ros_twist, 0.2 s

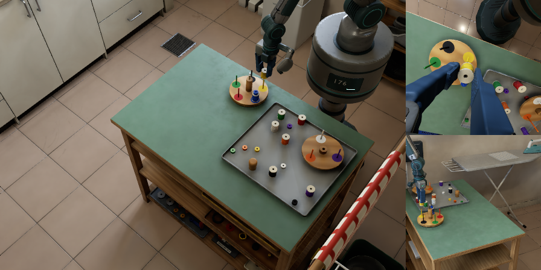R 263 -332 961, 1 0 -100, 39 92 1, 29. Base. Camera 1568 -211 2331, -55 -18 -81, -26 96 -4

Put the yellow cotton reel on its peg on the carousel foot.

twist: {linear: {x: -0.013, y: -0.004, z: -0.046}, angular: {x: 0.00, y: 0.00, z: 0.00}}
gripper: {position: 0.019}
cmd_vel: {linear: {x: 0.000, y: 0.000}, angular: {z: 0.00}}
